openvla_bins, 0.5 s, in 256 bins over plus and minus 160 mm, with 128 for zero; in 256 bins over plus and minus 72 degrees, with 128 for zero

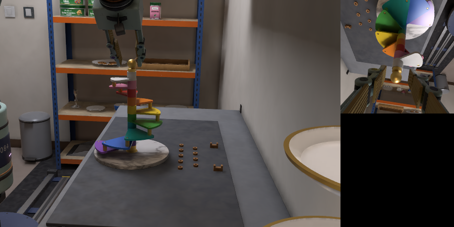R -128 -172 1167, 4 51 86, -100 -2 5, 51. Base. Camera 1293, 3 -96 -28

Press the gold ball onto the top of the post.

128 137 142 128 128 128 75 128 128 128
